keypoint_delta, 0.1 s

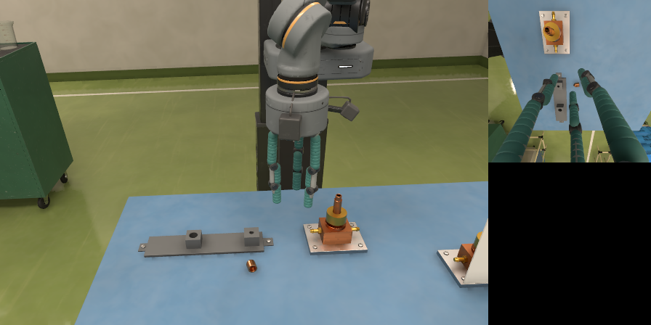R 80 391 555, 1 100 1, 70 0 -72, 50. Base. Camera 554, -2 50 86, 100 3 0

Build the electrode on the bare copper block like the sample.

R477513489483500477514499521
